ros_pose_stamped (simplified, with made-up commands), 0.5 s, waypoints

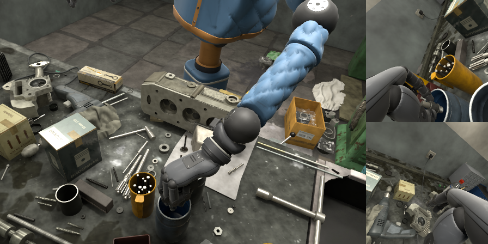R 524 79 366, 0 0 -100, 100 0 0, 96, tips 17 -13 122, 29 106 123, 6 107 125, -18 107 121. L 535 639 128, 22 23 -95, -96 22 -16, 3, tips 17 -33 123, 25 -60 125, 6 -45 63, -14 -43 56. Camera 712 892 647, -42 -61 -68, -87 49 9
right_pose: {position: {x: 0.5243, y: 0.0794, z: 0.3661}, orientation: {x: 0.707, y: 0.707, z: -0.001, w: 0.000}}
right_gripper: {position: 0.0960}
right_thumb: {thumb_x: 0.0168, thumb_y: -0.0127, thumb_z: 0.1219}
right_index: {index_x: 0.0291, index_y: 0.1060, index_z: 0.1235}
right_middle: {middle_x: 0.0056, middle_y: 0.1070, middle_z: 0.1246}
right_ring: {ring_x: -0.0180, ring_y: 0.1068, ring_z: 0.1211}
left_pose: {position: {x: 0.5347, y: 0.6393, z: 0.1276}, orientation: {x: -0.623, y: 0.766, z: 0.021, w: 0.158}}
left_gripper: {position: 0.0029}
left_thumb: {thumb_x: 0.0170, thumb_y: -0.0333, thumb_z: 0.1232}
left_index: {index_x: 0.0247, index_y: -0.0601, index_z: 0.1245}
left_middle: {middle_x: 0.0056, middle_y: -0.0452, middle_z: 0.0631}
left_ring: {ring_x: -0.0135, ring_y: -0.0425, ring_z: 0.0564}

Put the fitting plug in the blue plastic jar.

right_pose: {position: {x: 0.5244, y: 0.0792, z: 0.3661}, orientation: {x: 0.707, y: 0.707, z: -0.002, w: 0.000}}
left_pose: {position: {x: 0.5343, y: 0.6395, z: 0.1160}, orientation: {x: -0.623, y: 0.766, z: 0.022, w: 0.158}}
left_gripper: {position: 0.0002}
left_thumb: {thumb_x: 0.0190, thumb_y: -0.0416, thumb_z: 0.1210}
left_index: {index_x: 0.0236, index_y: -0.0518, index_z: 0.1217}
left_middle: {middle_x: 0.0056, middle_y: -0.0445, middle_z: 0.0636}
left_ring: {ring_x: -0.0134, ring_y: -0.0426, ring_z: 0.0563}
